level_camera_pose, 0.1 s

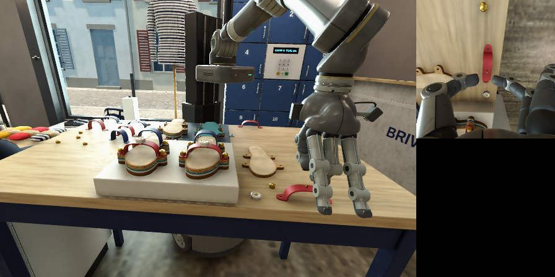R 230 215 365, 0 100 0, -8 0 -100, 25, tips 0 -25 158, 30 122 159, 0 23 160, -30 125 157. Base. Camera 284, 1 36 93, 100 -3 0
R557554341500600500492500400025t500500500i500500500m500500500r500500500 B500500500

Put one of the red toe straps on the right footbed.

Ri500504496
